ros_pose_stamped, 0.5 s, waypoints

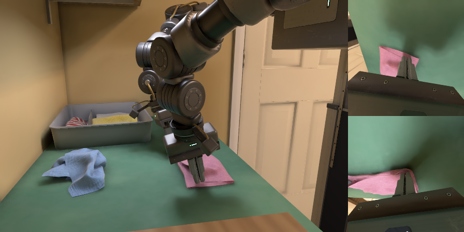R 499 -60 24, -27 16 -95, 7 -98 -19, 2. L 473 153 26, -25 -21 -95, 97 0 -25, 2. Base. Camera 617 674 301, -16 -96 -24, -99 16 0
right_pose: {position: {x: 0.4990, y: -0.0601, z: 0.0238}, orientation: {x: -0.986, y: -0.045, z: 0.131, w: 0.089}}
right_gripper: {position: 0.0024}
left_pose: {position: {x: 0.4728, y: 0.1526, z: 0.0259}, orientation: {x: -0.689, y: -0.706, z: 0.163, w: 0.017}}
left_gripper: {position: 0.0018}
base: {forward: 0.0000, left: 0.0000, turn_left: 0.000}

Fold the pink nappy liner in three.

right_pose: {position: {x: 0.5032, y: -0.0605, z: 0.0241}, orientation: {x: -0.987, y: -0.045, z: 0.130, w: 0.088}}
right_gripper: {position: 0.0050}
left_pose: {position: {x: 0.4782, y: 0.1535, z: 0.0258}, orientation: {x: -0.689, y: -0.706, z: 0.163, w: 0.017}}
left_gripper: {position: 0.0001}
